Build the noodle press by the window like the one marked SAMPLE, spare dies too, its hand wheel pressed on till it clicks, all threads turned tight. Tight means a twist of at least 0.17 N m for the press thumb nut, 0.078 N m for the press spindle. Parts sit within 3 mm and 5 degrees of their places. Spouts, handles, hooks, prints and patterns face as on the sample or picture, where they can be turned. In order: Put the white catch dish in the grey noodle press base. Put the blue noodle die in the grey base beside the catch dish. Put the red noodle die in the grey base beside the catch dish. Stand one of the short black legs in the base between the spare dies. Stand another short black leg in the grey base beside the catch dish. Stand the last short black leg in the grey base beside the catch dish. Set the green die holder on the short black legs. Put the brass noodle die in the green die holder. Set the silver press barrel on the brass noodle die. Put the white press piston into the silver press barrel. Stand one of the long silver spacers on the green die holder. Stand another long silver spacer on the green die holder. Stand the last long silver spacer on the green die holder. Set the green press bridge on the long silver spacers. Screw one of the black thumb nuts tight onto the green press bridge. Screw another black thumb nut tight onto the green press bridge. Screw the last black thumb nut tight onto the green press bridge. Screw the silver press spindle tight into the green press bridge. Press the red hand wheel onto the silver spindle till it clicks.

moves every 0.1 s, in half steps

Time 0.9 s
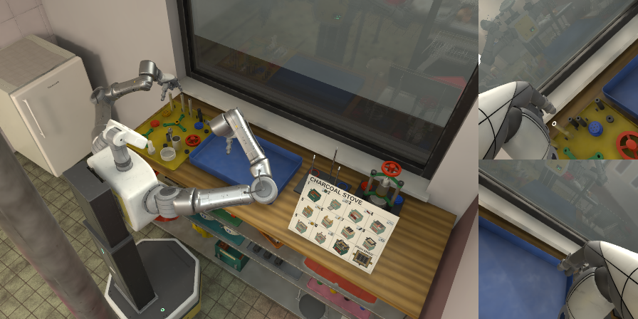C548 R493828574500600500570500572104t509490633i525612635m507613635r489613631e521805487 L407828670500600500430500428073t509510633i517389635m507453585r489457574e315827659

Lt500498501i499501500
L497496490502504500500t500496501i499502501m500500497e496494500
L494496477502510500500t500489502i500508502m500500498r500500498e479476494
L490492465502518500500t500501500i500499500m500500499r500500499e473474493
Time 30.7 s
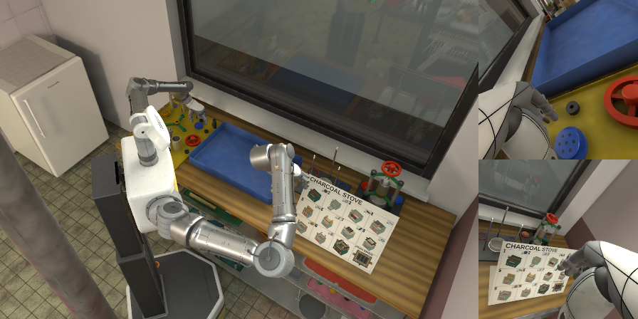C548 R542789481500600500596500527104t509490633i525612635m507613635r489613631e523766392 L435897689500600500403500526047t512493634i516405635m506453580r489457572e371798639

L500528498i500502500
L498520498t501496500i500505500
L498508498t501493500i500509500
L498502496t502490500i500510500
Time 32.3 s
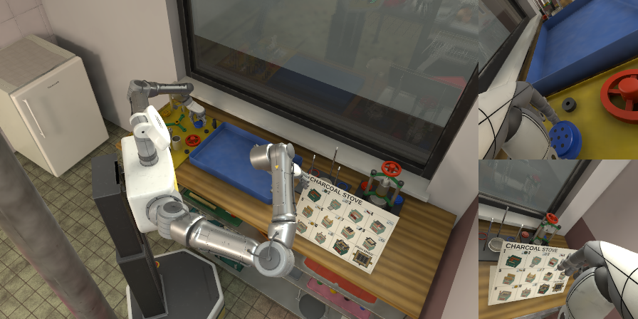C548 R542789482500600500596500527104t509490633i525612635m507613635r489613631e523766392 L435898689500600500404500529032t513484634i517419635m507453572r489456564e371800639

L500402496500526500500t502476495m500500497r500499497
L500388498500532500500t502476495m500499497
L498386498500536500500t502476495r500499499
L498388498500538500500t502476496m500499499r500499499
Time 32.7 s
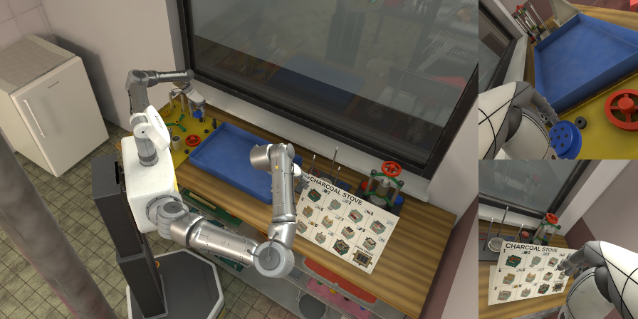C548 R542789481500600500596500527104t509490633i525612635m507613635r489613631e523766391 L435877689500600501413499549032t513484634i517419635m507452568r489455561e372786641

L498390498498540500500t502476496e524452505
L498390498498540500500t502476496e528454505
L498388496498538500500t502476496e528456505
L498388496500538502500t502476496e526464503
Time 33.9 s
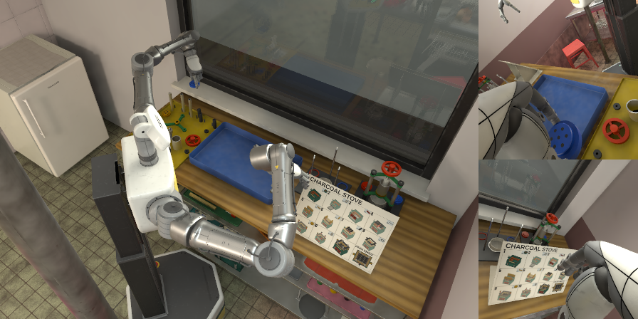C548 R542789482500600500596500527104t509490633i525612635m507613635r489613631e523765391 L436825689500600500454500589032t513484634i517419635m507452568r489454560e383765641

Lt502476496
Lt502476496
Lt502476496
Lt502476496
L497498492t502476496
Lt502476496
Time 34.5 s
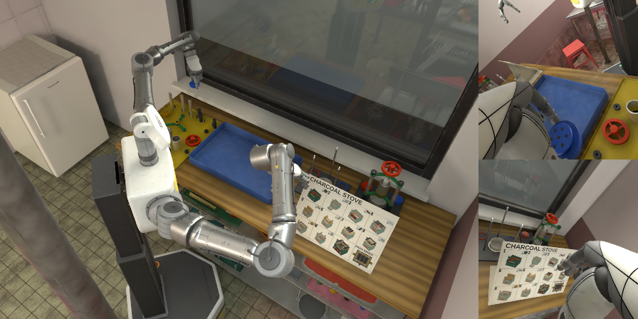C548 R542789482500600500596500527104t509490633i525612635m507613635r489613631e523765391 L436825689500600500454500589032t513484634i517419635m507452568r489454560e383765641

Lt502476496
Lt502476496
Lt502476496
Lt503476496 B502498497
Lt503476496 B510492486
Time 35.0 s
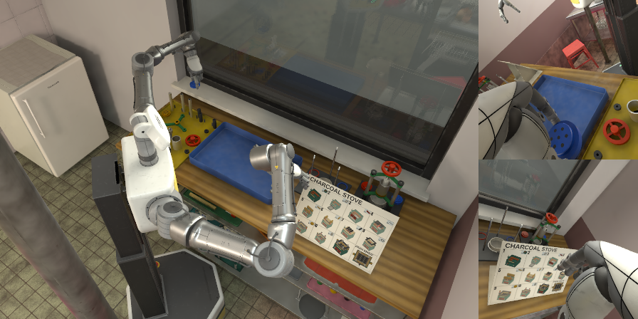C548 R542789481500600500596500527104t509490633i525612635m507613635r489613631e523765391 L437825689500600500455500589032t513484634i517419635m507452568r489454560e383765641

Lt503476496 B521482469
Lt503476496 B531472453
Lt503476496 B539465441
Lt503476496 B543460434
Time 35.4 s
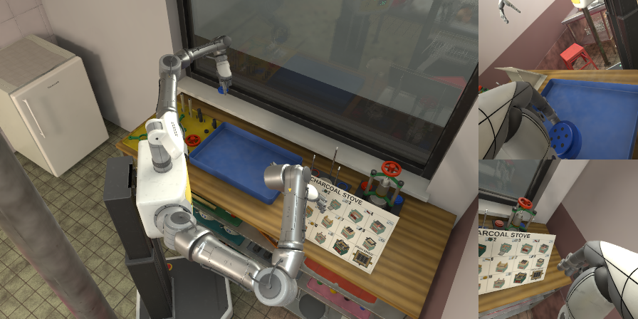C548 R557789451500600500599500512104t509490633i525612635m507613635r489613631e523766369 L483825672500600500468500595032t513484634i517419635m507452568r489454560e416764635

Lt503476496 B544459433
Lt503476496 B540462438
Lt503476496 B534469447
Lt503476496 B525478460
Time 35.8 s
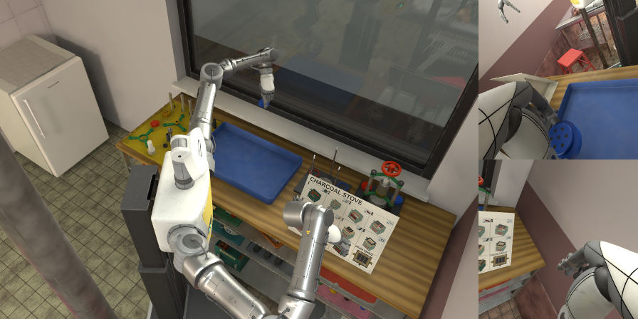C548 R568789414499600500600501495104t509490633i525612635m507613635r489613631e521765338 L533825645499600501485499599032t513484634i517419635m507452568r489454560e463764619

Lt503476496 B514488477
Lt503476496 B507495489
Lt503476496 B511496486
Lt503476496 B522492473
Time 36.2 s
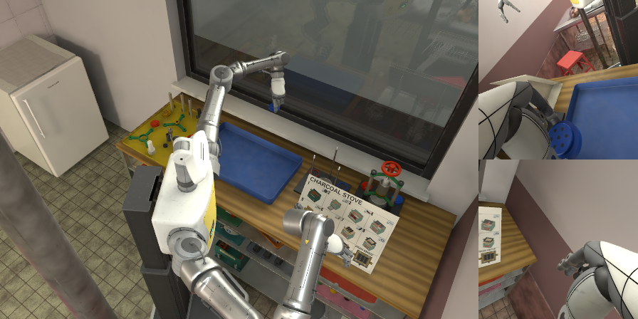C548 R567788406500600499600500490104t509490633i525612635m507613635r489613631e519765330 L544825638500600500490500600032t513484634i517419635m507452568r489454560e477764613

Lt503476496 B533487459
Lt503476496 B542483448
Lt503476496 B549480440
Lt503476496 B551479438
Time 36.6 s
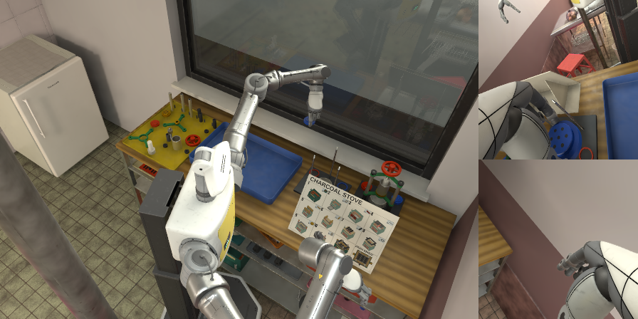C548 R577790375499600500597501475104t509490633i525612635m507613635r489613631e514766311 L591825608500600500506500600032t513484634i517419635m507452568r489454560e514764598

Lt503476496 B548480440
Lt503476496 B543483445
Lt503476496 B536486454
Lt503476496 B526490467
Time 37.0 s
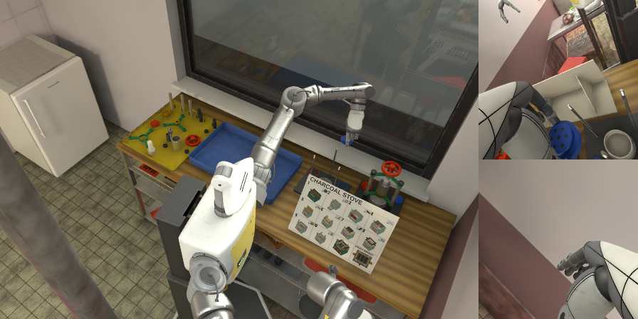C548 R578789348500600500592500460104t509490633i525612635m507613635r489613631e507765292 L627825576500600500521500598032t513484634i517419635m507452568r489454560e552764575

Lt503476496 B514494482
hold
hold
hold
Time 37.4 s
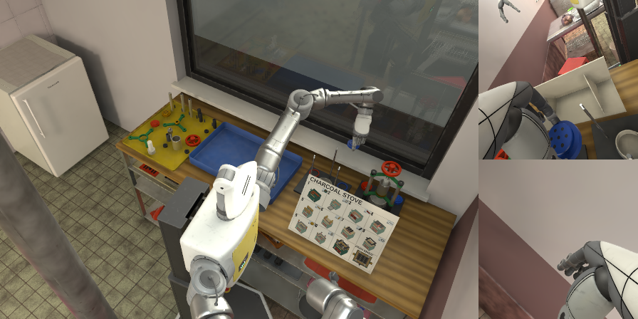C548 R577788345500600500591500459104t509490633i525612635m507613635r489613631e505765288 L630825572500600500523500597032t513484634i517419635m507452568r489454560e559764569

hold
hold
hold
hold
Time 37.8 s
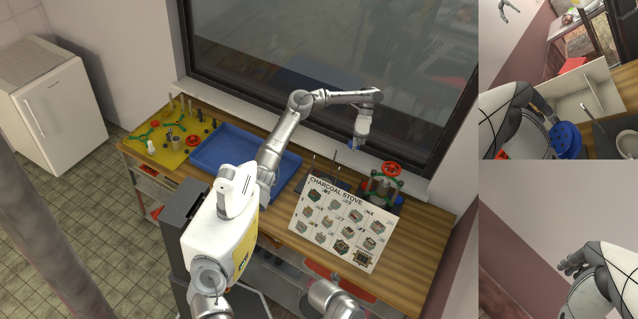C548 R578789344499600500591501459104t509490633i525612635m507613635r489613631e505766288 L631825571500600500523500597032t513484634i517419635m507452568r489454560e559765569

hold
hold
hold
L496518496
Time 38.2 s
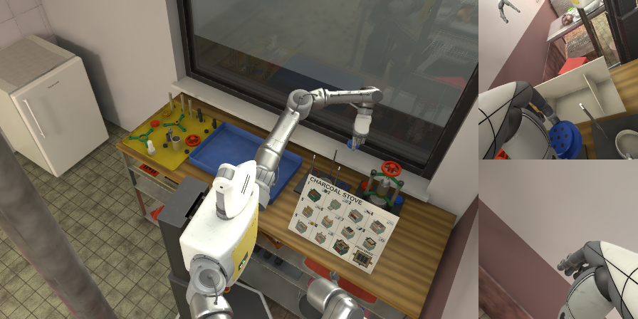C548 R578789344500600500591500459104t509490633i525612635m507613635r489613631e505765288 L630825572500600500523500597032t513484634i517419635m507452568r489454560e559765569

L496542496
L496572496
L496594498
L496608498
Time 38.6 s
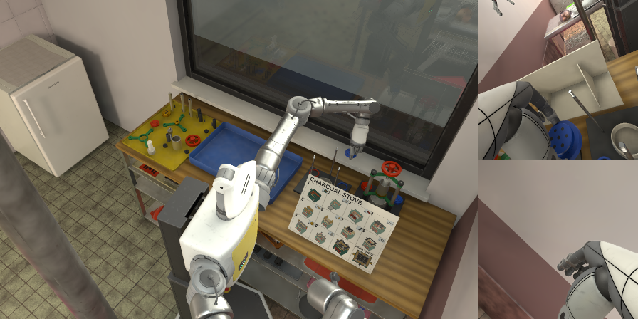C548 R578789344500600500591500459104t509490633i525612635m507613635r489613631e505765288 L630843571500600500523500597032t513484634i517419635m507452568r489454560e559775571

L496610496e510576503
Re502502500 L496612496e513578495
L498610496e513584491
L498610496e520582486
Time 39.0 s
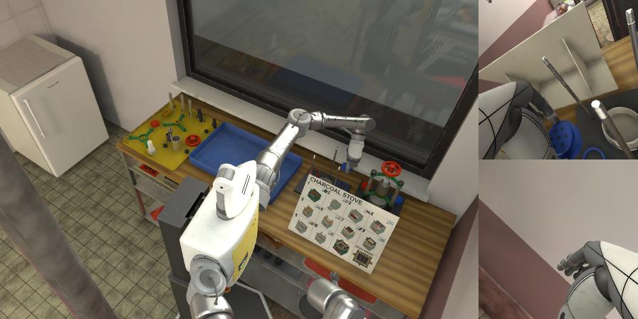C548 R578789344500600500591500459104t509490633i525612635m507613635r489613631e505765288 L631867570499600500523500597032t513484634i517419635m507452568r489454560e561792571

L498612496500502498500
L498608498
L498600498
L498576498
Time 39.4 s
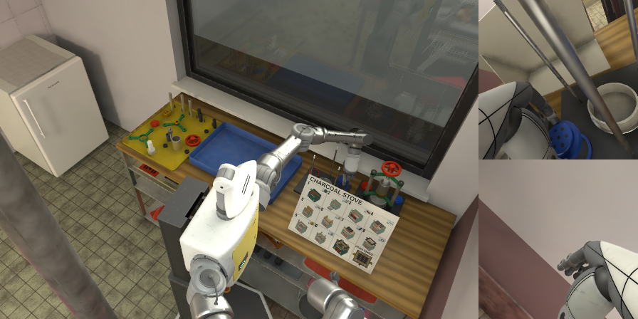C548 R578789344500600500591500459104t509490633i525612635m507613635r489613631e505765288 L631890570500600499524501597032t513484634i517419635m507452568r489454560e565809566

L496550498
L496522500
hold
hold
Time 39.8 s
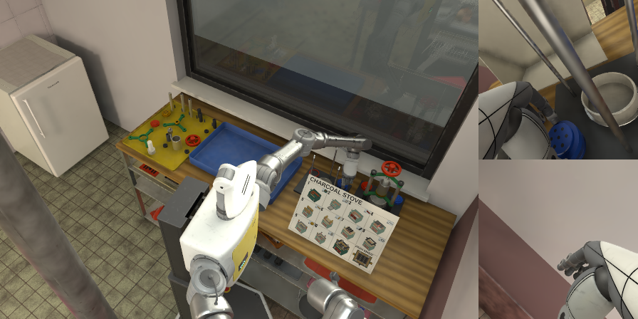C548 R578789344500600500591500459104t509490633i525612635m507613635r489613631e505765288 L631895570500600500524500597032t513484634i517419635m507452568r489454560e567814563

hold
hold
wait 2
L500494500
hold
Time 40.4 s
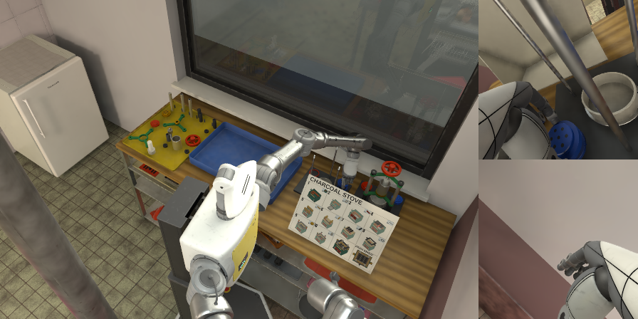C548 R578789344500600500591500459104t509490633i525612635m507613635r489613631e505765288 L631895570500600500524500597032t513484634i517419635m507452568r489454560e567813563

hold
hold
L497502494504502500500
L497506492506504503500
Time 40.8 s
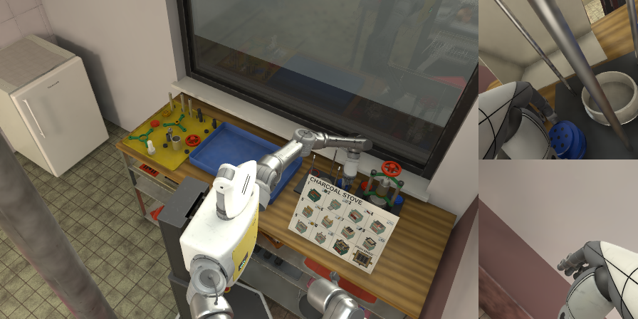C548 R578789344500600500591500459104t509490633i525612635m507613635r489613631e505765288 L631896570500600502525499597032t513484634i517419635m507452568r489454560e567814563

L497510494
L496510498
L496512498
L496510498
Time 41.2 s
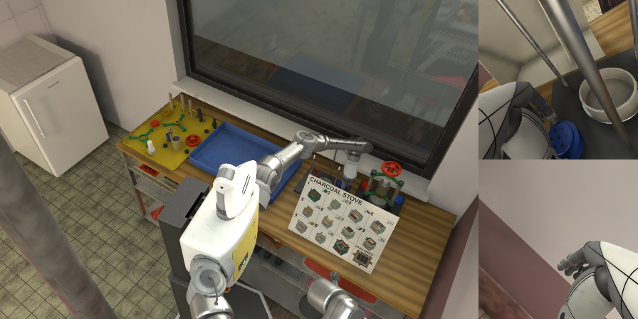C548 R578789344500600500591500459104t509490633i525612635m507613635r489613631e505765288 L631899569499600502525498597032t513484634i517419635m507452568r489454560e568815561

L496506498
hold
hold
Lt503482497i501518496
Lt501494499i500506499
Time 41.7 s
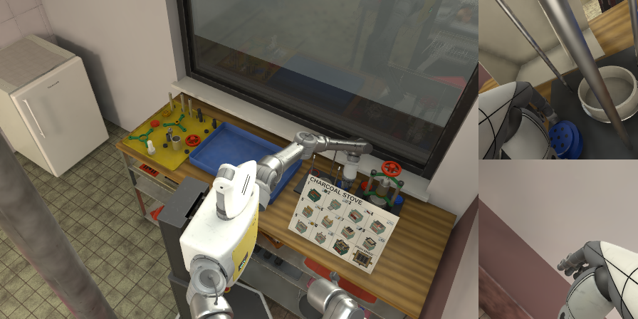C548 R578789344500600500591500459104t509490633i525612635m507613635r489613631e505765288 L631899569499600502525498597033t513484634i517419635m507452568r489454560e568816561

Lt500501500i501500500
Li501499500
hold
Lt500499500i500499500
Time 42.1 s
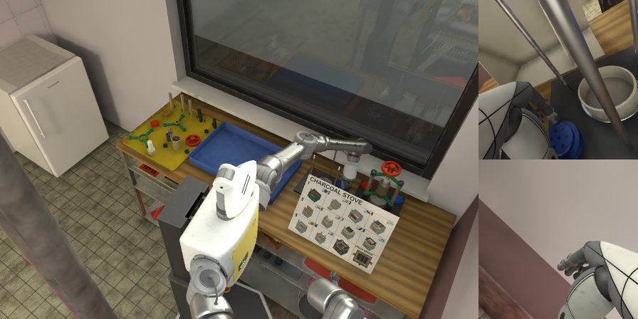C548 R578789344500600500591500459104t509490633i525612635m507613635r489613631e505765288 L631899569499600502525498597036t512487634i517417635m507452568r489454560e568816561

Lt500502500i500497500
Lt499505500i499492500m500501504r500501503
Li499493500m500501507r500502506
Lt500502500m500502508r500503507
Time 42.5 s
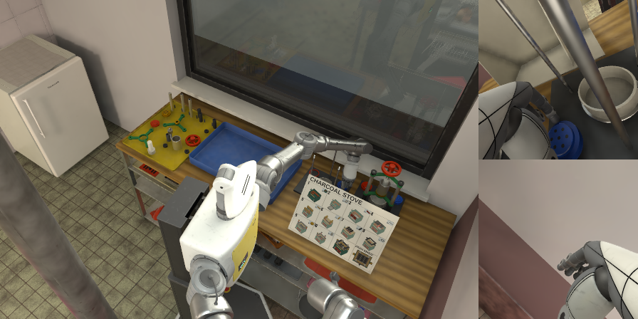C548 R578789344500600500591500459104t509490633i525612635m507613635r489613631e505765288 L631899569499600502525498597043t512491634i517410636m507453572r489455563e568816561

L498494500t500499500i500499500m500500507r500501506
L498476500500496500500t500498500m500500505r500500505
L498452500500488500500
L498422500498478502500r500500502e474446533
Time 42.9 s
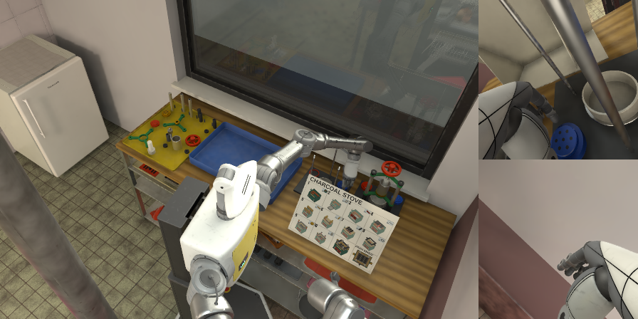C548 R578789344500600500591500459104t509490633i525612635m507613635r489613631e505765288 L631895569498600502522498598042t512489634i516409636m507453579r489456570e566813564

L500400502498470502500t500503500i500497500e470428539
L500392504498464504500i500496500e468422535
L500394504496462504500e469422529
L502398504496460504500m500500501
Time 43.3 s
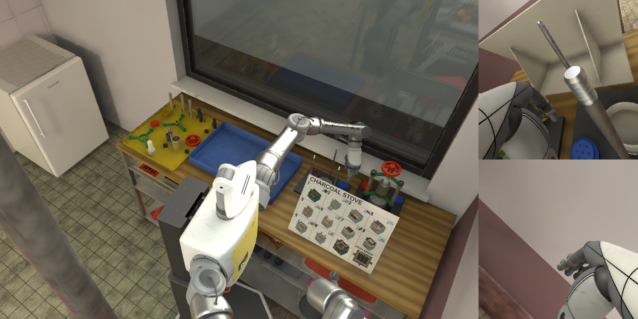C548 R578789344500600500591500459104t509490633i525612635m507613635r489613631e505765288 L632874570496600501497499600046t512492634i516406636m507453580r489456571e559796572

L502402504496460504500t500501500
L500404504498460504500
L500408504498460504500
L500410502496460504500e469436507
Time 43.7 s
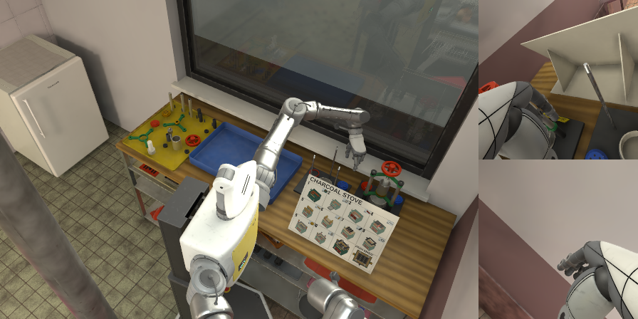C548 R578789344500600500591500459104t509490633i525612635m507613635r489613631e505766288 L633854571493600498468500595047t512493634i516405636m507453580r489456571e553777574

L500410500496462504500e454470513
L498408504498462504500e443500520
L497406506498462504500e447516520
L497402506498460502500e452520519
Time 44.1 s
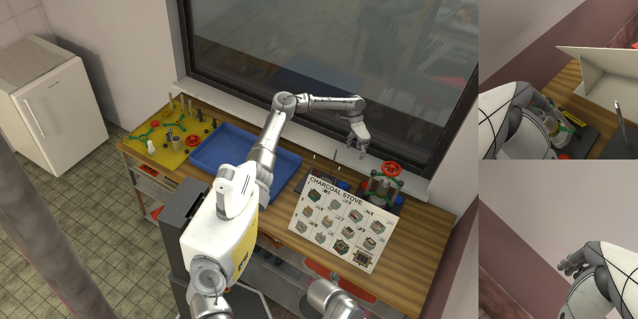C548 R578789344500600500591500459104t509490633i525612635m507613635r489613631e505766288 L634835571492599493443501582047t512493634i516405636m507453580r489456571e542774578

L497398506498460502500e462516514
L497406506498464504500e475512507
L499424506498468504500e491518505
L500472504500476502500e495526506
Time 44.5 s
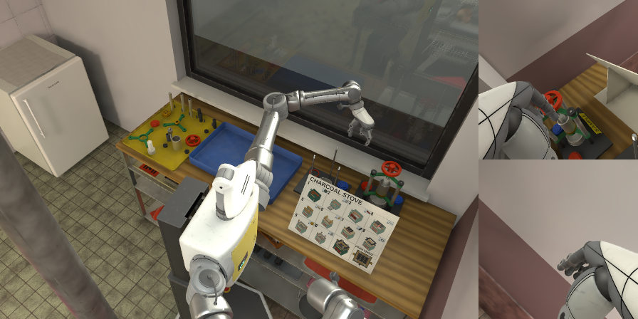C548 R578789344500600500591500459104t509490633i525612635m507613635r489613631e505765288 L634816572492599490424501564047t512493634i516405636m507453580r489456571e536777580

L500516504500484502500
L496526502
hold
hold
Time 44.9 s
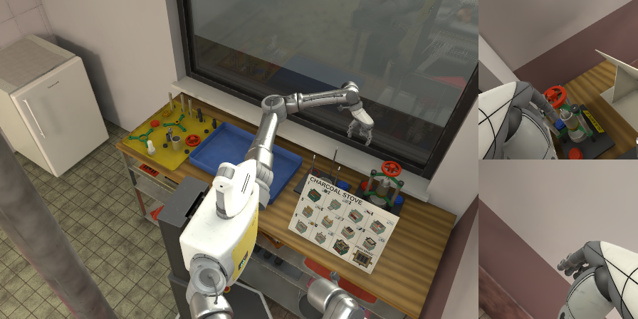C548 R578789344500600500591500459104t509490633i525612635m507613635r489613631e505765288 L634819573492599489419500559047t512493634i516405636m507453580r489456571e534781581

hold
hold
B500500501
L498498500 B495502509
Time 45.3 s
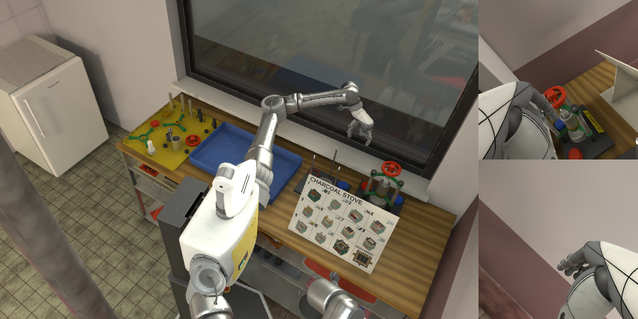C548 R578789344500600500591500459104t509490633i525612635m507613635r489613631e505765288 L634819573492599489419500559047t512493634i516405636m507453580r489456571e534781581

B487504525
B477507542
B469509555
B464511564
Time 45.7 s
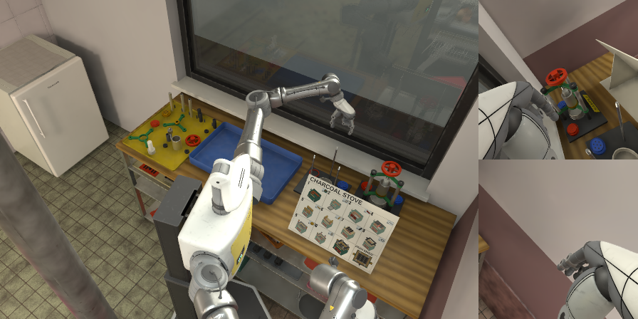C548 R581789361499600500595501469104t509490633i525612635m507613635r489613631e515765298 L612819595493599489413499550047t512493634i516405636m507453580r489456571e511781592

B463511567
B464511565
B469509557
B476507545
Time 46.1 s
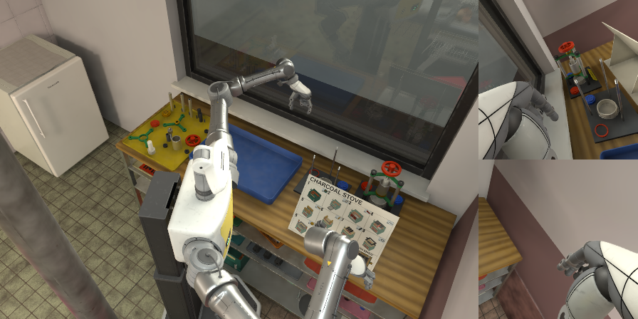C548 R581789393500600500599500487104t509490633i525612635m507613635r489613631e528765317 L568819628496599487405500533047t512493634i516405636m507453580r489456571e471781606

B485505529
B493503514
B494505514
B488510527
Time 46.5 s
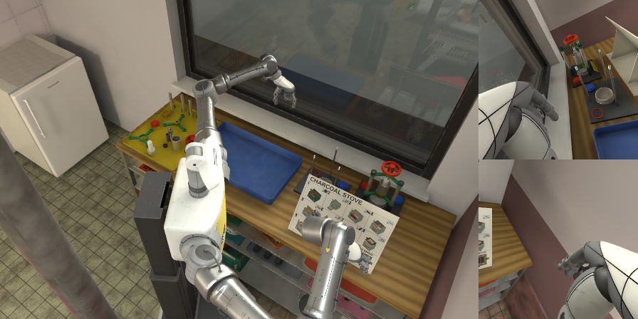C548 R581789403500600500600500494104t509490633i525612635m507613635r489613631e532765325 L553819636496599487404500527047t512493634i516405636m507453580r489456571e457780609

B480516544
B473520557
B468523566
B467524568
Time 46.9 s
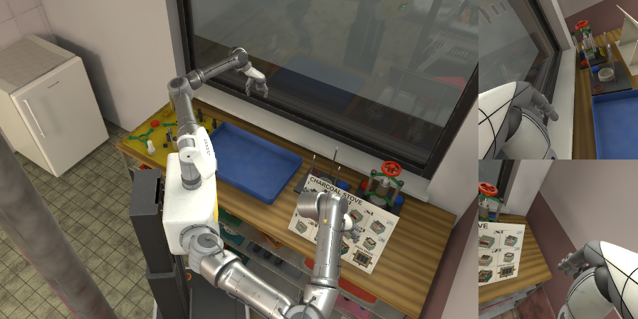C548 R577789433500600500600500509104t509490633i525612635m507613635r489613631e542765348 L512819659498599486401500511047t512493634i516405636m507453580r489456571e421781617

B470522563
B475519553
B482514540
B490508523
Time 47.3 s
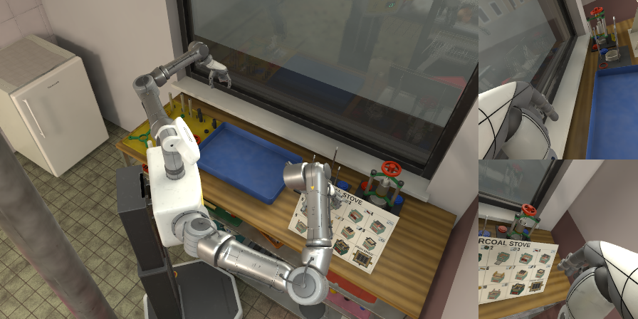C548 R568789462500600499597500525104t509490633i525612635m507613635r489613631e547765371 L469819675501599486400500495047t512493634i516405636m507453580r489456571e386780619

B496504512
B495508517
B490516533
B485524549
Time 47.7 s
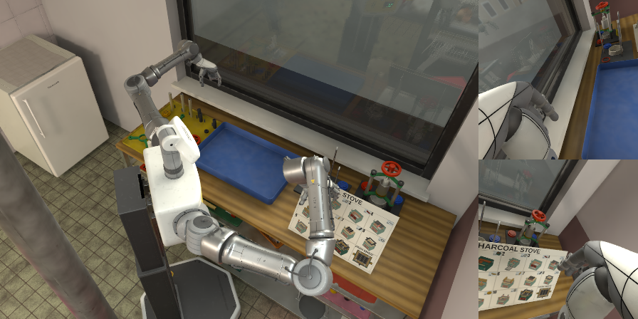C548 R567790472499600500595501531104t509490633i525612635m506613635r489613631e549765382 L455818678501599487401499489047t512493634i516405636m507453580r489456571e374780619

B481530560
B478534566
B478534566
B480530561
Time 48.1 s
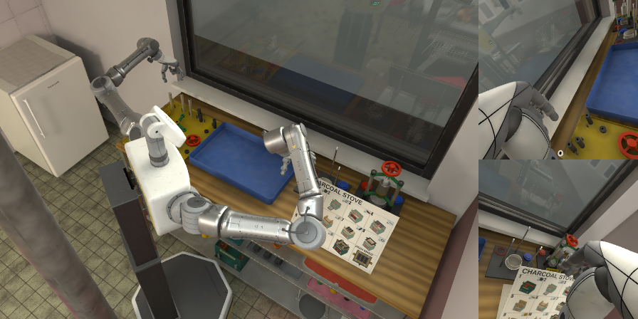C548 R549788510500600499588500548104t509490633i525612635m507613635r489613631e551765417 L400820692504599487404500471047t512493634i516405636m507453580r489456571e335781616

B484524551
B488517537
B494509519
hold
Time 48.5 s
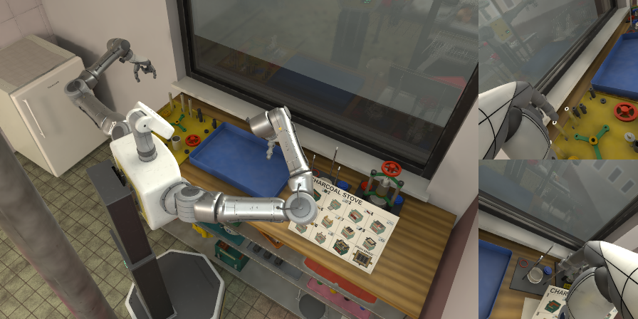C548 R537789528500600499582500557104t509490633i525612635m507613635r489613631e549765436 L369819693506599487408500460047t512493634i516405636m507453580r489456571e312781611

hold
hold
hold
hold
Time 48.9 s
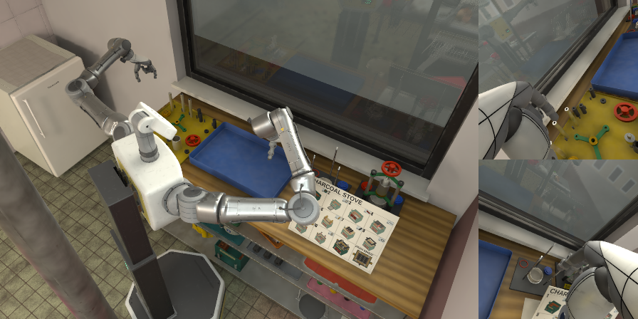C548 R539789528499600500582501557104t509490633i525612635m507613635r489613631e550765437 L371819693505599487408500460047t512493634i516405636m507453580r489456571e312780611

hold
hold
hold
hold
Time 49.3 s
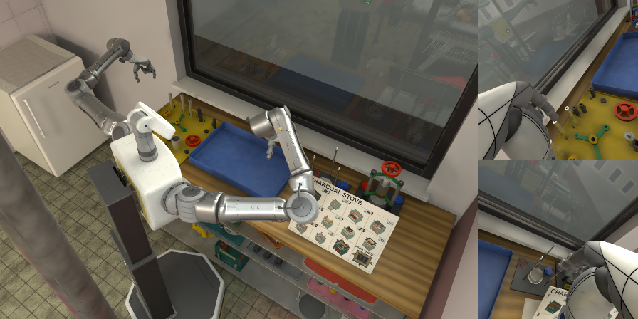C548 R538789528500600500582500558104t509490633i525612635m507613635r489613631e550765437 L370819693505599487408500460047t512493634i516405636m507453580r489456571e312781611

hold
L498516498
L496540498
L496566500
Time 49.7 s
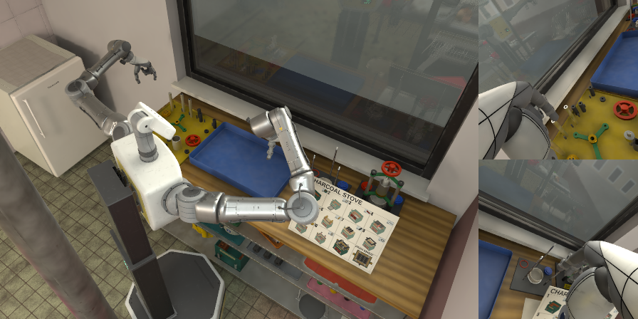C548 R538789528500600500582500557104t509490633i525612635m507613635r489613631e550765437 L370823693505599487408500460047t512493634i516405636m507453580r489456571e312782611

L498584500e500522500
Re500500502 L498598500e502528500
L496602500e504534502
L494604499
